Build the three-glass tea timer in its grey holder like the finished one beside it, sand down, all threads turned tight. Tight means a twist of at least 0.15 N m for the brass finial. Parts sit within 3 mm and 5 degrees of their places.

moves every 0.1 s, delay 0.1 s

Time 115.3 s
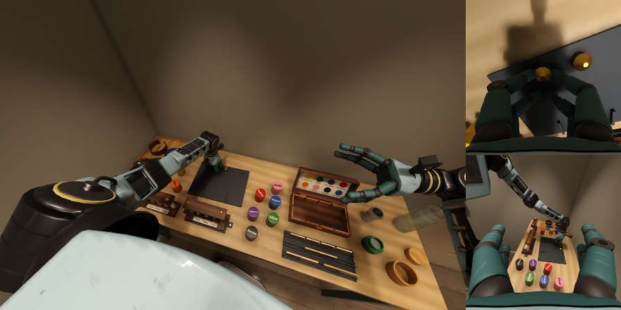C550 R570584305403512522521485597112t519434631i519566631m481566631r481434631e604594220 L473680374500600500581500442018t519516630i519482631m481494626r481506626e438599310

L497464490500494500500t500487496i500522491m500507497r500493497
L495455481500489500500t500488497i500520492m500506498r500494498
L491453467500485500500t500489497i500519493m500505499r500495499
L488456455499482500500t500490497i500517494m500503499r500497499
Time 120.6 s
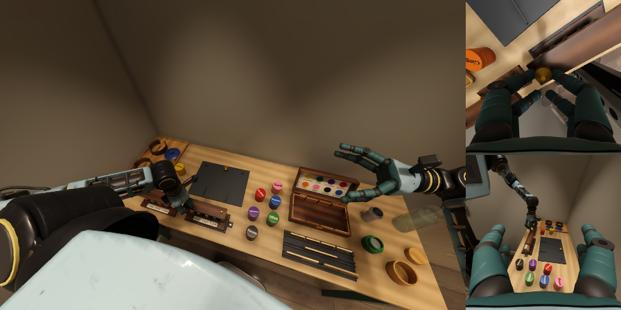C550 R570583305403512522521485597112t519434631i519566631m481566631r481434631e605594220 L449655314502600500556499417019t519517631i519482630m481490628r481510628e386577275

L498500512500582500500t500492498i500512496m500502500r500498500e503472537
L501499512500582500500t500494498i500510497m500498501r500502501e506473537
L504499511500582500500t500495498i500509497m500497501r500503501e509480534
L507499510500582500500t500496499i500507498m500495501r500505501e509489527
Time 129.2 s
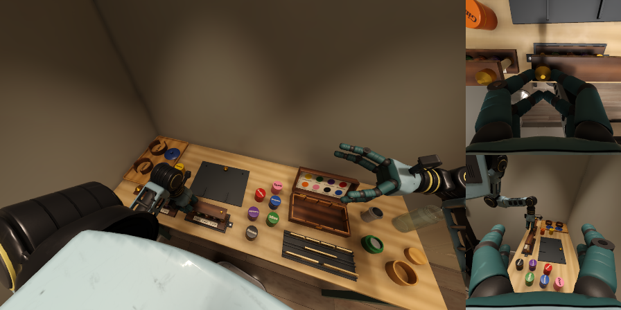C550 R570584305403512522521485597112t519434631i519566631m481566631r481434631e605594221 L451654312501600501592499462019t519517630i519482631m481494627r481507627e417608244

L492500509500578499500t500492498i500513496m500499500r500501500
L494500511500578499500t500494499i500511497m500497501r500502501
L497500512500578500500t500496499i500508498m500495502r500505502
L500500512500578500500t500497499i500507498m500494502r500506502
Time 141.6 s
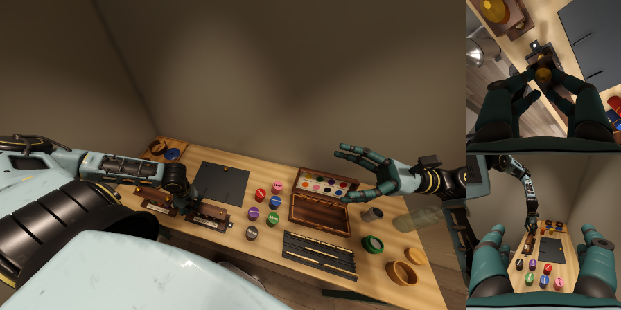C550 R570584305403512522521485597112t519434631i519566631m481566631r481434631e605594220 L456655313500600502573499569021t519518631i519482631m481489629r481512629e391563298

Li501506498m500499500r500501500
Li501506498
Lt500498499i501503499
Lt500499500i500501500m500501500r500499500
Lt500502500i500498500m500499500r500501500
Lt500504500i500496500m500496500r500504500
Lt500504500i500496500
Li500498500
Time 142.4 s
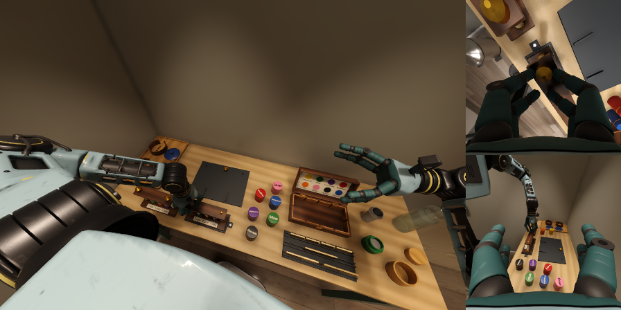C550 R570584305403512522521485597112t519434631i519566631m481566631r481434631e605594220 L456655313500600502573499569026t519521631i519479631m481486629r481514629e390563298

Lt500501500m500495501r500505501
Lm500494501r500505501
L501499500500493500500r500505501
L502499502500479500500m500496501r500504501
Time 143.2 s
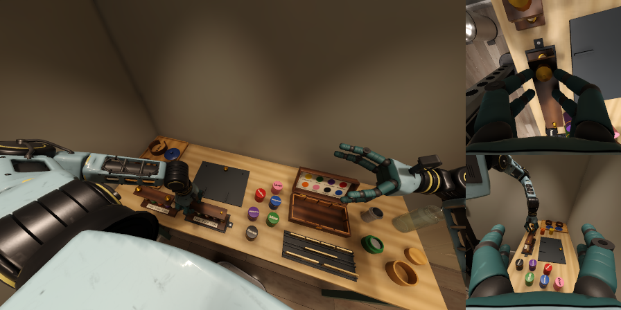C550 R570584305403512522521485597112t519434631i519566631m481566631r481434631e605594220 L457654314499600501539499592029t519523631i519478631m481478631r481522631e391565297

L500499512501422500500
L497499511500420501500
L494499510500420500500e500513490
L492499509500420500500
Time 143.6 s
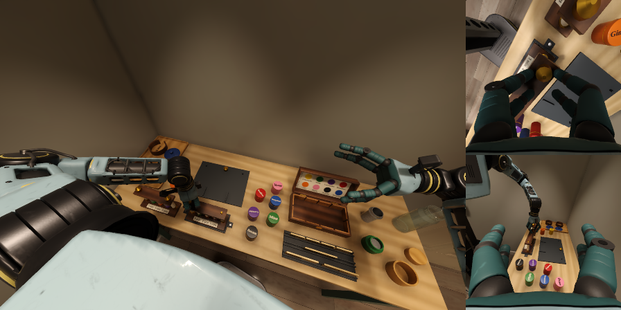C550 R570584305403512522521485597112t519434631i519566631m481566631r481434631e605594220 L457654318498600500459499591029t519523631i519478631m481478631r481522631e391571295

L489500507500420500500
L488499505500421500500e497510484
L487500503500421501500
L487499500500421501500
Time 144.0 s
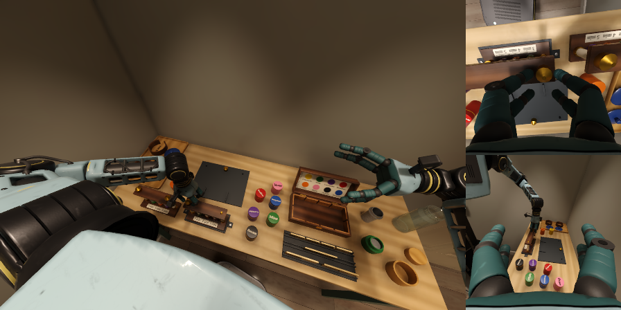C550 R570584305403512522521485597112t519434631i519566631m481566631r481434631e605594220 L455654320499600499405499530029t519523631i519478631m481478631r481522631e390573291

L487500497500420501500
L487499494500420501500
L488499492501420501500
L489499490501420501500
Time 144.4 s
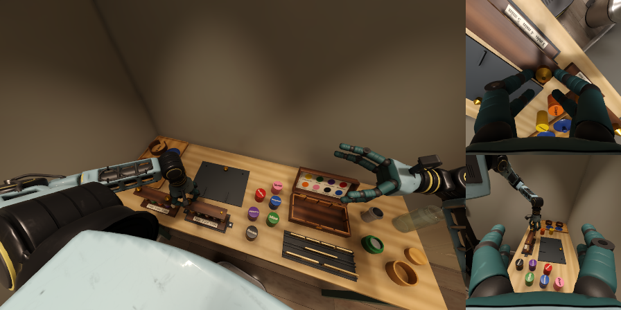C550 R570584305403512522521485597112t519434631i519566631m481566631r481434631e605594220 L451654320500600497414498449029t519523631i519478631m481478631r481522631e389579283

L492500488500420501500
L495500487500421500500
L497500486500421500500
L500500486500421501500
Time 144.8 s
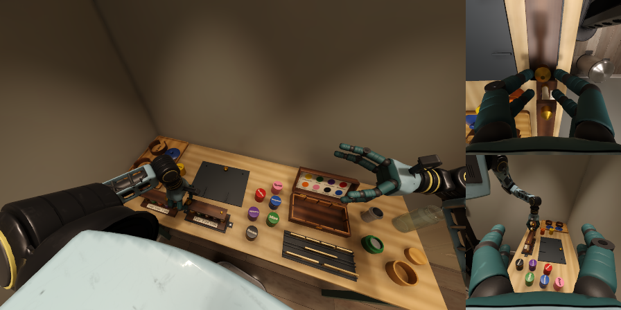C550 R570584305403512522521485597112t519434631i519566631m481566631r481434631e605594220 L449654317501600498481498402029t519523631i519478631m481477631r481522631e391588269

L503500486500420501500
L506500487500420501500
L508500489500420501500
L510499491500421500500
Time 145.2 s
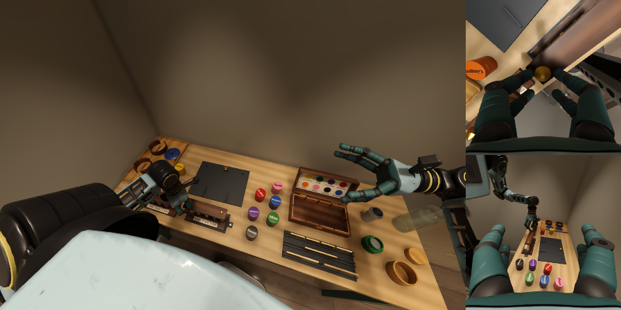C550 R570584305403512522521485597112t519434631i519566631m481566631r481434631e605594220 L449654313502600499561498421029t519523631i519478631m481477631r481522631e400598255

L511500493500421500500
L512499496500421500500
L512500498500424501500
L511500500500432501500e555518485
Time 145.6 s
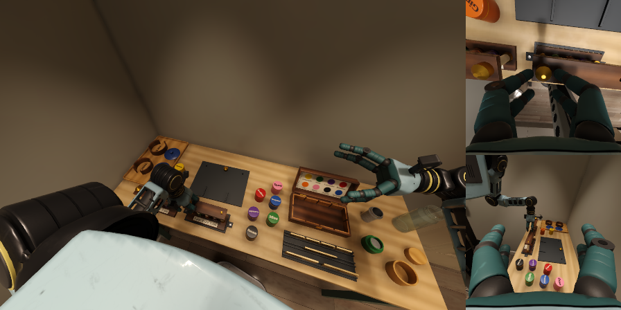C550 R570584305403512522521485597112t519434631i519566631m481566631r481434631e605594221 L453654312502600501600498493029t519523631i519478631m481477631r481522631e416608244

L509500500500446501500e543512491
L505500500500466500500e527507495
hold
hold
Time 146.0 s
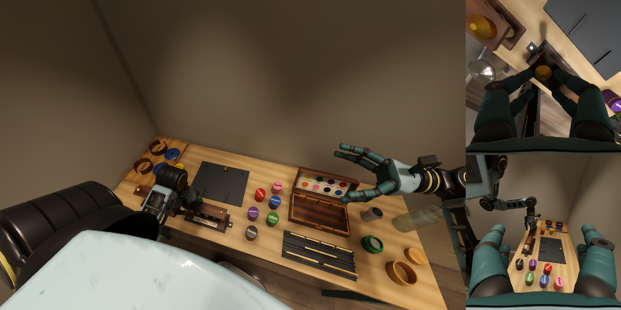C550 R570584305403512522521485597112t519434631i519566631m481566631r481434631e604594220 L455654312501600502588499547029t519523631i519478631m481477631r481522631e430613240

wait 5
L499500500
hold
hold
L499500500t500495500i500505500m500504500r500496500
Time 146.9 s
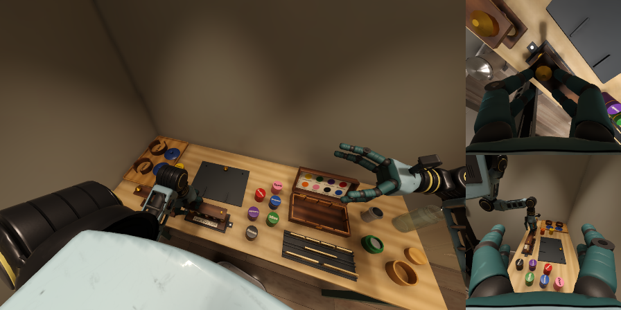C550 R570584305403512522521485597112t519434631i519566631m481566631r481434631e604594220 L455654312501600502587498549029t519523631i519478631m481477631r481522631e432613239

hold
Lt500495500i500505500m500504500r500496500
Lt500497499i500505498m500504499r500496499
Lt500488495i500519492m500518493r500483493
Lt500480491i500531484m500528486r500472486
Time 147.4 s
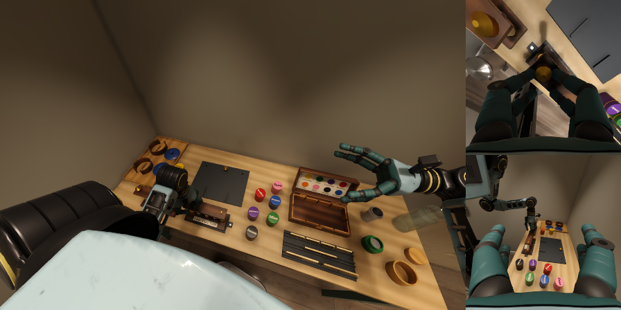C550 R570584305403512522521485597112t519434631i519566631m481566631r481434631e604594221 L455654312501600502587498549022t519519631i519481631m481482630r481518630e432613240

L498500499500507500500i500529486m500524488r500476488
L495499498500522500500t500482493i500527488m500513494r500487494
L492500498500540500500t500485494i500524489m500509496r500491496
L489500498500558500500t499486495i500522491m500507497r500493497e450485513
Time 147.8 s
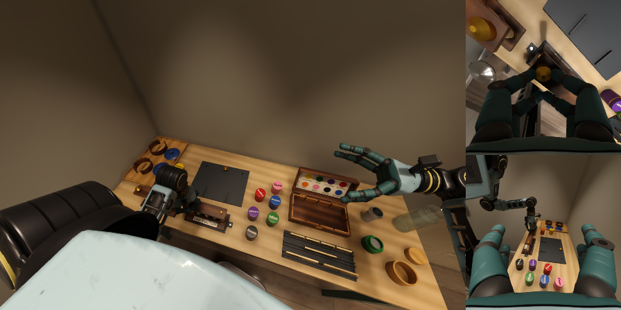C550 R570584305403512522521485597112t519434631i519566631m481566631r481434631e604594220 L454654312501600502592499539019t519517630i519482631m481494626r481506626e430613240

L487500499500570500500t499488496i500520492m500505498r500495498e441479519
L486500501500576500500i500518494m500503499r500496499e438474525
L487500504500579500500t500490497i500517494m500502499r500498499e441471530
L488500506500580499500i500515495m500501500r500499500
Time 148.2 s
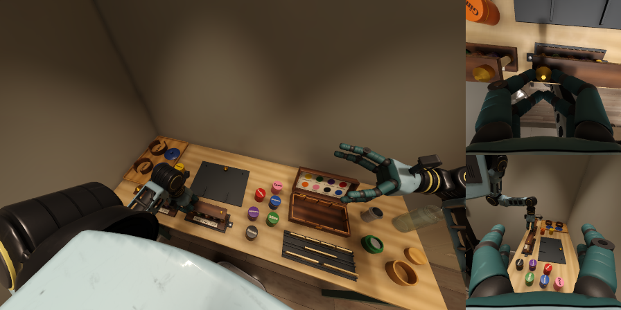C550 R570584305403512522521485597112t519434631i519566631m481566631r481434631e605594221 L451655312501600501595499469019t518518631i519482631m481494627r481506627e415608245

L490500508500581499500t500491497i500514495m500499500r500499500
L492500510499581500500t500492498i500513496r500501501
L494500511500581500500t500493498i500511496m500498501r500502501
L497500512500581500500
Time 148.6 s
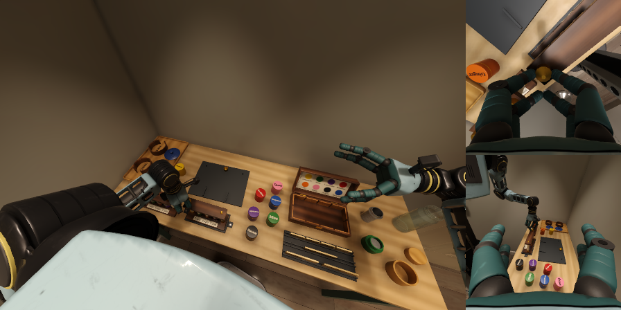C550 R570584305403512522521485597112t519434631i519566631m481566631r481434631e605594221 L449655315502600499539499408020t519518631i519482631m481492627r481507628e399598255

L500500512500581500500t500494498i500510496m500498501r500502500
L503500511500581500500i500510497m500498501r500502501
L506500510500581500500i500510497r500502501
L508500509499581500500t500493498i500511496m500500499r500501500
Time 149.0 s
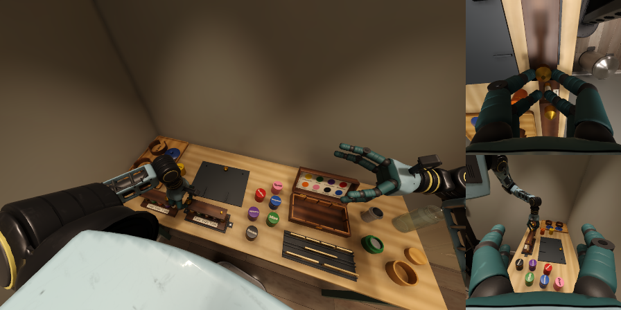C550 R570584305403512522521485597112t519434631i519566631m481566631r481434631e605594220 L449655319500600499456499410020t519518631i519482631m481490628r481509628e391588270

L510500507499581500500i499512496m500501499r500499499
L511500504500581500500
L512500501500581500500t500492498i499514496m500502500r500497499
L512500499500581500500t500491497i499515495m500503499r500497499
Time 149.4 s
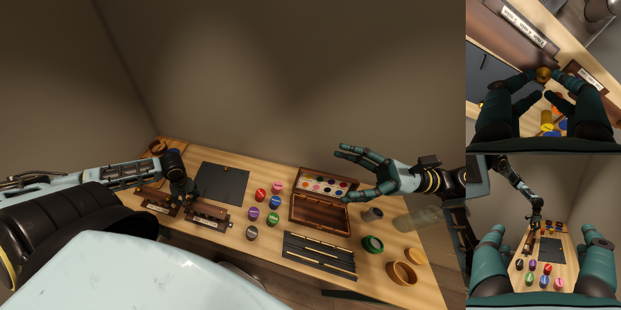C550 R570584305403512522521485597112t519434631i519566631m481566631r481434631e605594220 L452655321499600498403498475020t519518631i519482631m481491628r481509628e389578284

L512500496500580500500i499515495r500497499
L511500493500580499500i499514495r500499499
L509500491500581499500t500493498i499512496m500499500r500501500
L508500489500581500500i499512496
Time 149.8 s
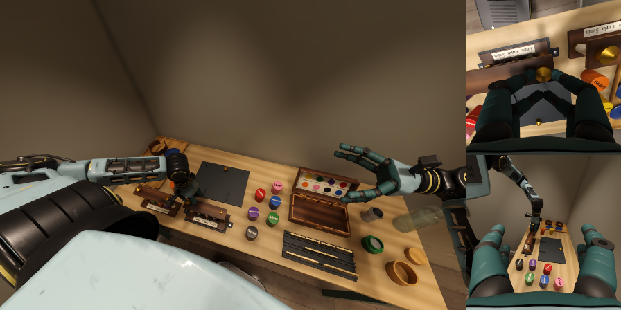C550 R570584305403512522521485597112t519434631i519566631m481566631r481434631e605594220 L455655320498600500418498557020t519518631i519482631m481493627r481507627e390573292

L505500487500581500500i499511496r500501501
L503500486500581500500i499512495
L500500486500581500500i499512496
L497500486500581500500
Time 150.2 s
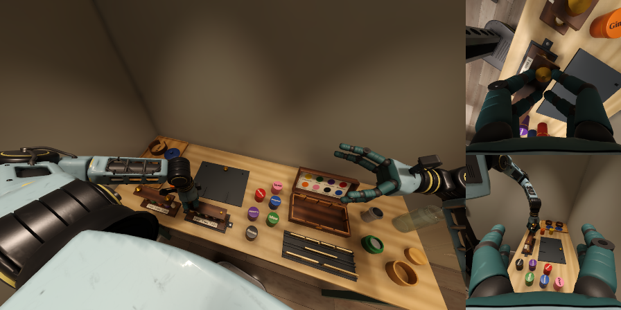C550 R570584305403512522521485597112t519434631i519566631m481566631r481434631e604594220 L457655317498600502489498599020t519518631i519482631m481492627r481508628e391570296

L495500487500577500500
L494500489500569500500
L494500492500554500500
L495500495499535500500
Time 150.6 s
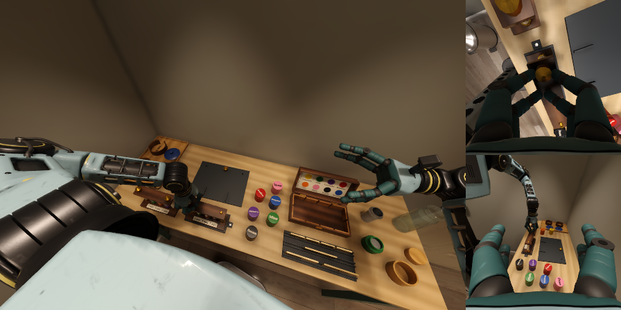C550 R570584305403512522521485597112t519434631i519566631m481566631r481434631e604594220 L456655313500600503564498577020t519518631i519482631m481492627r481509628e390564298

Li499511496m500499501
hold
hold
hold
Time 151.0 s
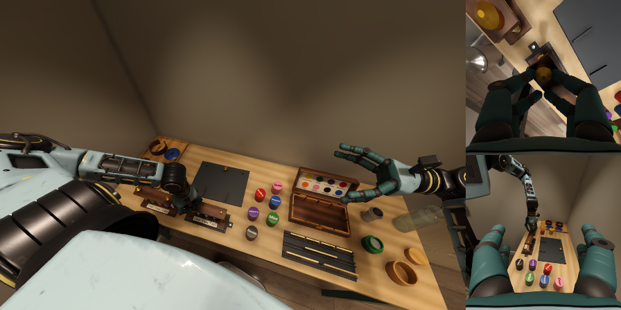C550 R570584305403512522521485597112t519434631i519566631m481566631r481434631e604594220 L455655313500600502579499561020t519518631i519482631m481491628r481509628e390562299

hold
Lt500496499i499506498
Lt500499500i500501500
Lt500502500i500498500m500498500r500502500
Lt500504500i500496500m500496500r500504500
Lt500504500i500496500m500495500r500505500
hold
Lt500501500i500499500m500494501r500507501
Lm500493502r500508502
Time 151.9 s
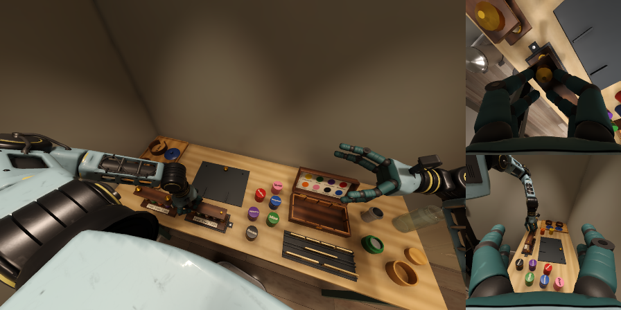C550 R570584305403512522521485597112t519434631i519566631m481566631r481434631e605594220 L455655313500600501579499561029t519523631i519478631m481486628r481513628e391562298

L501499499501493500500m500493502r500508502
L503499501501479500500m500495502r500506502
L505499504500461500500m500497501
L505499506500445500500m500498501e501519494
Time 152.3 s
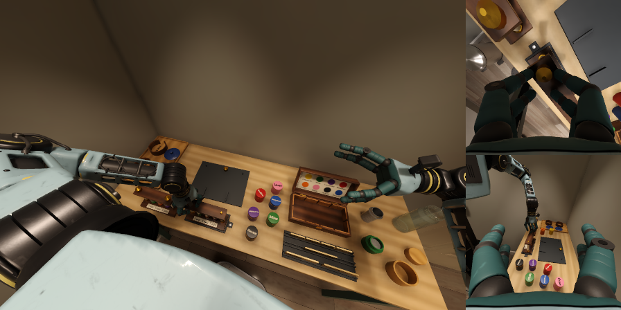C550 R570584305403512522521485597112t519434631i519566631m481566631r481434631e605594220 L456655313500600502575499566029t519523631i519478631m481480630r481520630e390562298

L504499509500433500500e501521492
L503499510500427500500
L501499511500423500500
L499499511500422500500
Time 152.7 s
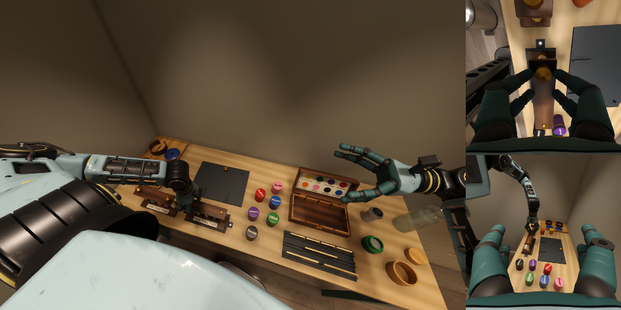C550 R570584305403512522521485597112t519434631i519566631m481566631r481434631e605594220 L457655315499600501522499598029t519523631i519478631m481478631r481522631e391568296

L496499511500422500500
L494499510500422500500
L491499509501422500500e498507491
L490500506500422500500e497508488
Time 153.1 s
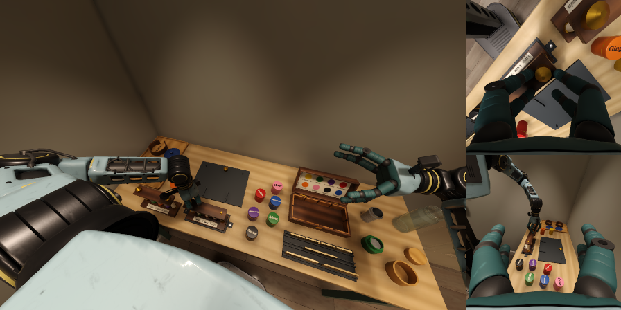C550 R570584305403512522521485597112t519434631i519566631m481566631r481434631e605594220 L457655319498600500443499582029t519523631i519478631m481478631r481522631e391571295

L488500504500422501500e496508486
L487500502500422501500e495509483
L487499499500422501500e494511478
L487499496500422500500e495516471
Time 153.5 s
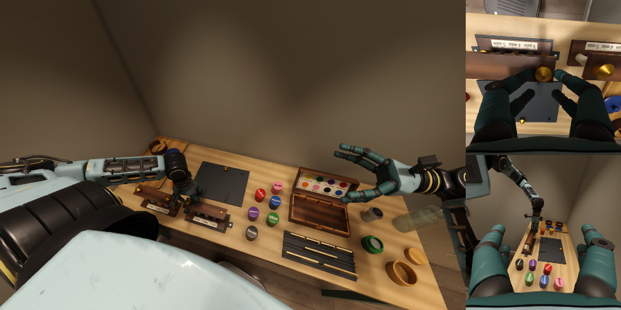C550 R570584305403512522521485597112t519434631i519566631m481566631r481434631e605594220 L453655321498600498401499514029t519523631i519478631m481478631r481522631e390573291

L488499494500422500500
L488500492500422500500
L490500490500422501500
L492500488500422501500
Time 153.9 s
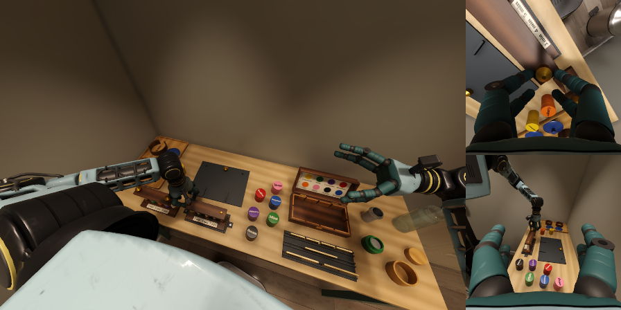C550 R570584305403512522521485597112t519434631i519566631m481566631r481434631e605594220 L450655320500600497423499437029t519523631i519478631m481478631r481522631e388579281

L495500487500426501500
L497500488500434501500
L499499490500448501500
L500499494500467501500
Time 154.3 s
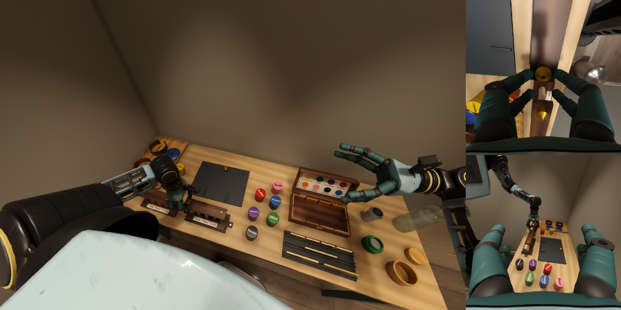C550 R570584305403512522521485597112t519434631i519566631m481566631r481434631e605594220 L448655317502600498491498400029t519523631i519478631m481478631r481522631e391588267

hold
hold
hold
hold
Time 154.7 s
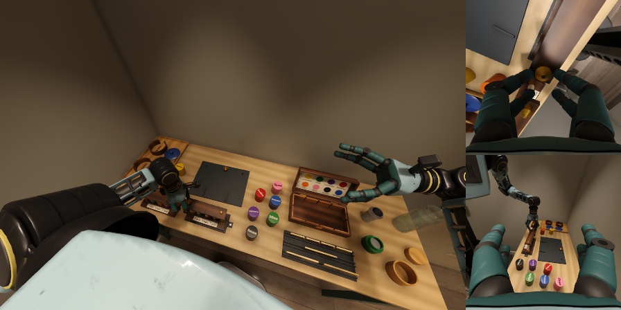C550 R570584305403512522521485597112t519434631i519566631m481566631r481434631e605594220 L448654316501600498520498402029t519523631i519478631m481478631r481522631e393591263

hold
hold
hold
L500500498
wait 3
Lt500495500i500505500m500505500r500496500
hold
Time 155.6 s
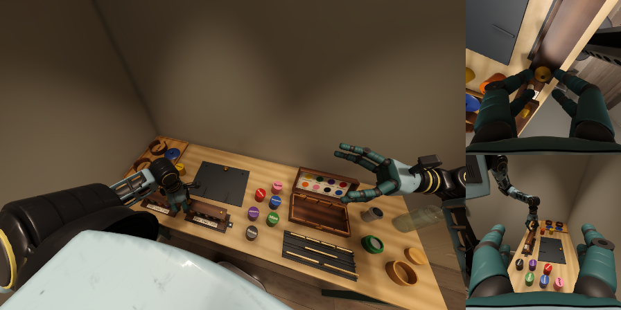C550 R570584305403512522521485597112t519434631i519566631m481566631r481434631e605594220 L448655315501600498520498402029t519523631i519478631m481478631r481522631e393591263

Lt500495500i500505500m500505500
Lt500495500i500500499m500505500r500496501
Lt499500500m500505500r500496500
Li500500499m500505500r500496500
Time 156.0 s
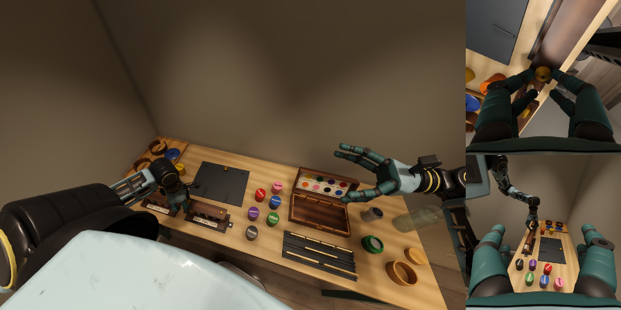C550 R570584305403512522521485597112t519434631i519566631m481566631r481434631e605594220 L448655315501600498520498402022t519518631i519479631m481484631r481518631e393591263

Lt500501500m500505500r500495500
Li500500501m500505500r500495500
Lm500505500r500495500
Lm500505500r500495500
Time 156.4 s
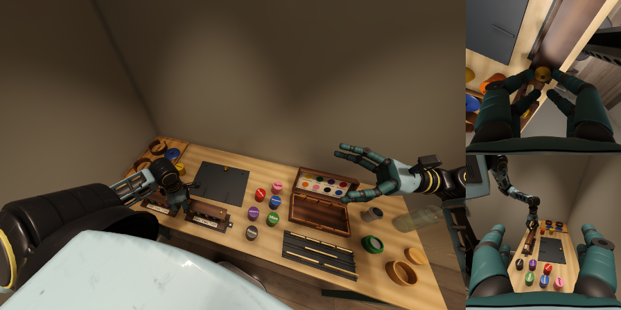C550 R570584305403512522521485597112t519434631i519566631m481566631r481434631e605594220 L448655315501600498520498402024t518519631i519479631m481489631r481512631e393591263

Lm500505500r500495500
Li500500499m500505500r500495500
Lr500495500
Lt500489496i500518494m500514493r500486493
Lt500495500i500504500m500502500r500496500
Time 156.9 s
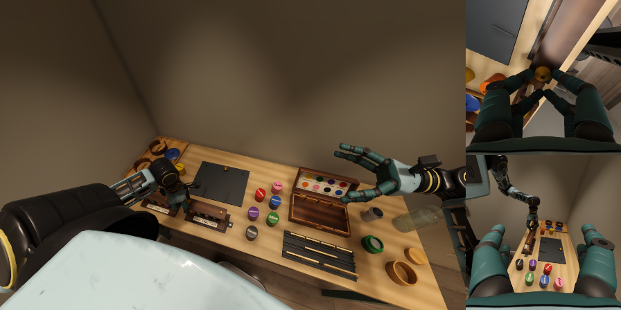C550 R570584305403512522521485597112t519434631i519566631m481566631r481434631e605594220 L448655315501600498520498402024t519519631i519479631m481494632r481507632e393591263

Lt500496499i500505499m500507497r500494497
L500499499t500485494i500521491m500523487r500478487
Lt500475486i500536479m500536472r500464473
L500500500501501500500t500471483i500542472m500540465r500460466
L500500501501512500500t500473485i500541473r500461467
L499500504500527500500t500473485r500461467
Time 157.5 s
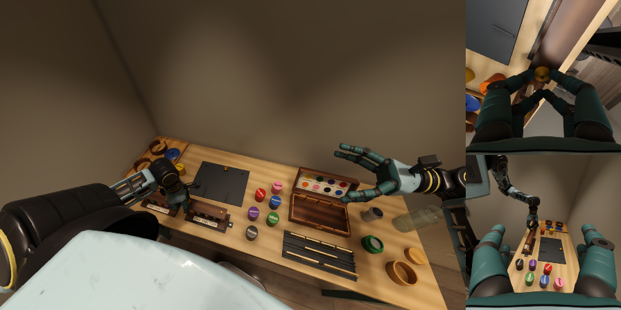C550 R570584305403512522521485597112t519434631i519566631m481566631r481434631e605594220 L448655316501600498520498402018t519515630i519481631m481496631r481505631e393591263

L500501506500545500500i500542472
L501501509500559499500t500478489i500536479m500535473r500465474
L503501510500568499500t500483493i500529486m500528481r500472482
L505502510500572500500t500481491i500532483m500531478r500470479
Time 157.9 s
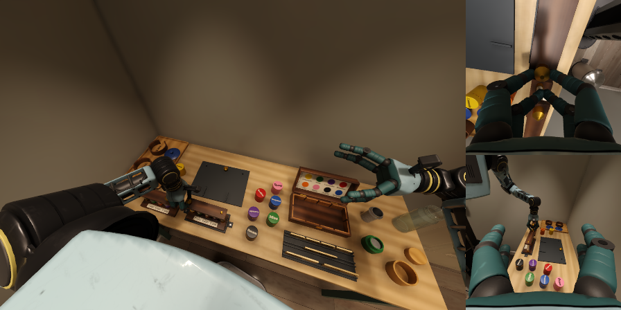C550 R570584305403512522521485597112t519434631i519566631m481566631r481434631e605594220 L448655317501600499482499402018t519515630i519481631m481496631r481505631e390587269

L507502508500573500500t500478489i500535479m500534474r500466475
L509502506500573500500t500476487i500539476m500537470r500463471
L510501504500573500500t500473486i500541473m500540466r500461467
L511501502500573500500
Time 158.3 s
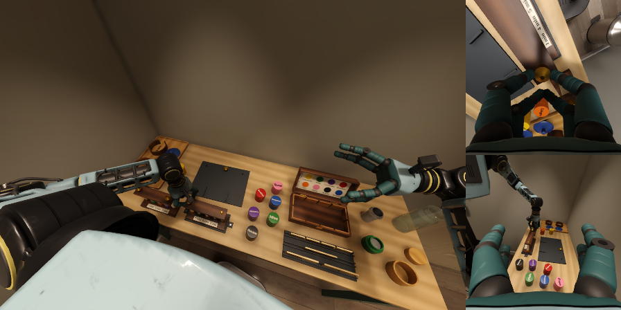C550 R570584305403512522521485597112t519434631i519566631m481566631r481434631e605594220 L450655321500600498419499442018t518515630i519481631m481496631r481505631e389578282

L512501499500574500500t500473486
L512501497500574500500
L512501494500574500500
L511501492500574500500
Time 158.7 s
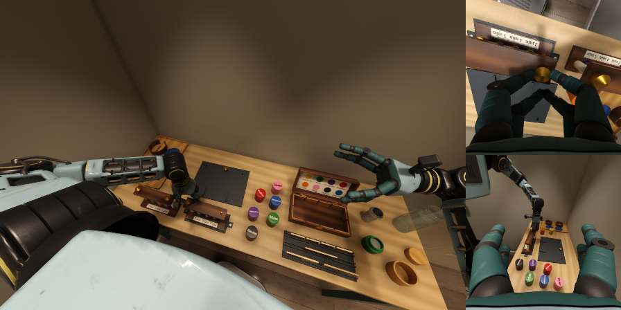C550 R570584305403512522521485597112t519434631i519566631m481566631r481434631e605594220 L453655321498600499401498516018t518515630i519482631m481496631r481505631e390572291

L509501490500574500500
L507501489500573500500
L505501489500566499500
L503501489500557499500
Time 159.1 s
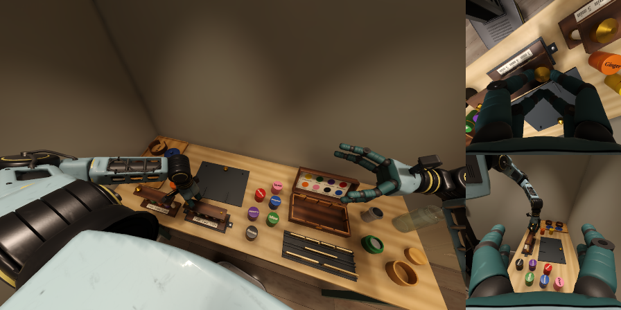C550 R570584305403512522521485597112t519434631i519566631m481566631r481434631e604594220 L456655319497600500441498581018t518515630i519481631m481496631r481505631e391572295

L501501490500546499500
L499501492500536500500
L499501494500524500500
hold
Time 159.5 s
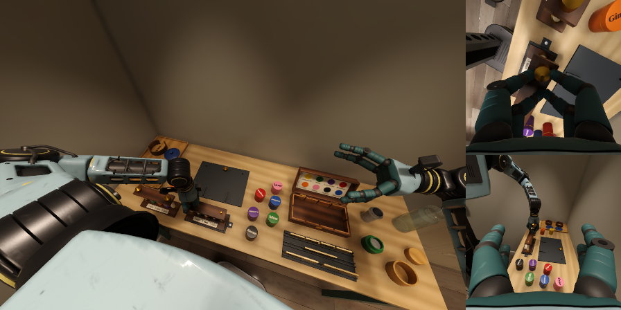C550 R570584305403512522521485597112t519434631i519566631m481566631r481434631e604594220 L457655317499600502491498600018t519515630i519482631m481496631r481505631e391569296

hold
Lt499474486i500541472m500539466
hold
hold
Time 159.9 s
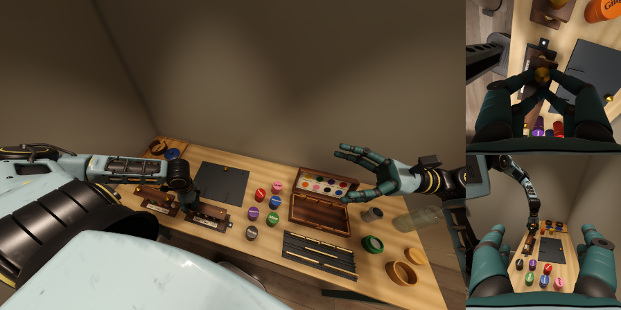C550 R570584305403512522521485597112t519434631i519566631m481566631r481434631e605594220 L457655317499600502502498600018t519515630i519481631m481497631r481506631e391568297

Lt500485494i500526488m500525485r500475485
Lt500499500i500503499m500502499r500497499
Lt500502500i500498500m500498500r500502500
Lt500504500i500496500m500496500r500504500
Lt499508500i500492500m500488500r500512500
Lt499509501i500492500m500482500r500514500
Lt499506501i500495500m500480500r500516500
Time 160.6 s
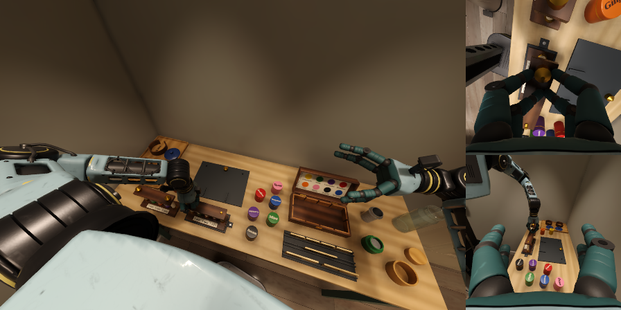C550 R570584305403512522521485597112t519434631i519566631m481566631r481434631e605594220 L457655317499600502503498600026t519520630i519477631m481493631r481509631e391568297

Lt500499501i500499500m500482500r500510500
L500500499500494500500t500497500i500505500m500485500r500504500
L500500501500483500500i500505500m500489500
L499499503500470500500r500499500e500509495
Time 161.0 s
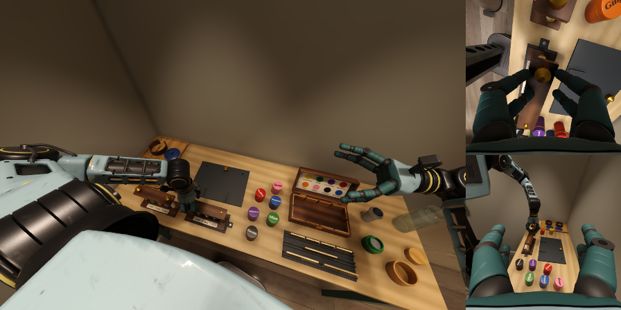C550 R570584305403512522521485597112t519434631i519566631m481566631r481434631e605594220 L457655316499600501502499600034t519524631i519474631m481476630r481524631e391568297

L498498506500457500500m500496501
L497498507500450500500m500502501
L497498507500451500500i500503500m500507501
L497499505500460501500m500509501
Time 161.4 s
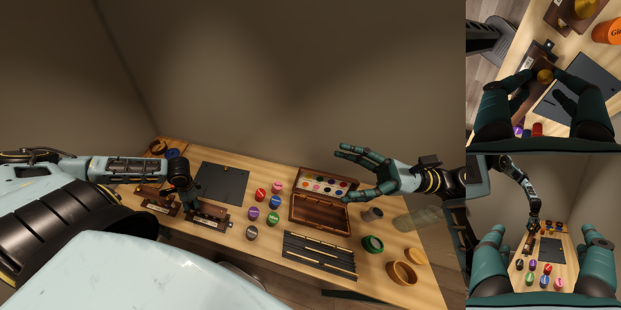C550 R570583305403512522521485597112t519434631i519566631m481566631r481434631e605594220 L457655318499600501465499594031t519523631i519475631m481469631r481523631e391570296

L498499503500474501500i500504500m500509501
Lm500507500
Lt500499500m500506500
Li500502499
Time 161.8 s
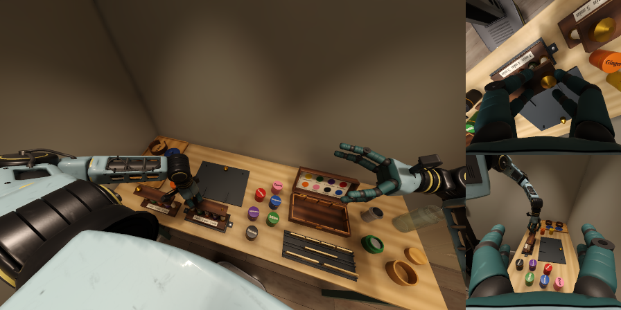C550 R570583305403512522521485597112t519434631i519566631m481566631r481434631e605594221 L456654320498600500435499576030t519523631i519478631m481477631r481523631e391571295

L499501500501500500500t500499500
hold
Lm500500499
Li500501500
